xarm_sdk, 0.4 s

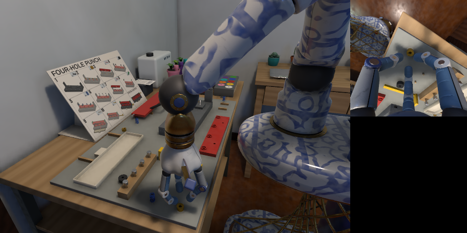R 330 338 57, 0 -1 -100, 100 0 0, 25, tips 0 -20 146, 17 10 147, -18 10 147. Base. Camera 203 693 453, 32 -83 -45, -94 -35 -3
arm.set_servo_cartesian([329.9, 338.5, 57.0, -179.9, 0.4, 89.9])
arm.set_gripper_position(147)
arm.move_thumb(0.0, -20.2, 146.4)
arm.move_index(17.3, 10.2, 146.5)
arm.move_middle(-17.8, 10.0, 146.7)
base.move(0.0, 0.0, 0.0)

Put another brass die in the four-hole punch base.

arm.set_servo_cartesian([331.6, 342.8, 41.8, -179.9, 0.3, 89.9])
arm.set_gripper_position(146)
arm.move_thumb(0.0, -20.4, 146.5)
arm.move_index(18.0, 10.3, 146.9)
arm.move_middle(-17.6, 9.8, 146.5)
base.move(-0.1, 0.0, 0.0)
